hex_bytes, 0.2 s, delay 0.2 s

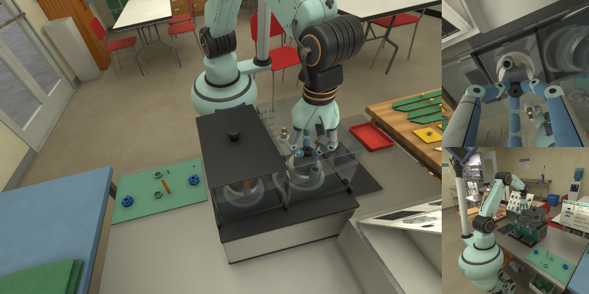R 156 408 368, 0 100 0, -78 0 63, 21, tips 0 -18 146, 16 10 146, -17 9 146. Base. Camera 1418, -10 70 70, 99 15 0

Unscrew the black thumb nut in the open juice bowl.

7FE8097FD8027FE259F498008257E77CF7DC7DC83C7E97DD800800800
